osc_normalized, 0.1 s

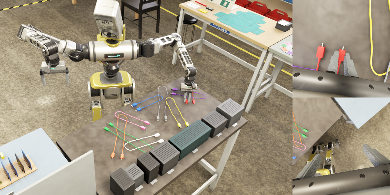R 321 -338 338, 0 0 -100, 0 -100 0, 110. L 210 497 16, 30 -7 -95, -24 -97 0, 15. Base. Camera 1575 -192 1289, -73 21 -65, 21 97 8

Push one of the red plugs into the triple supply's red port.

[0.000, 0.000, 0.000, 0.000, 0.000, 0.000, -1.00, -0.033, 0.009, 0.007, 0.000, 0.000, 0.000, 1.00, 0.000, 0.000, 0.000]
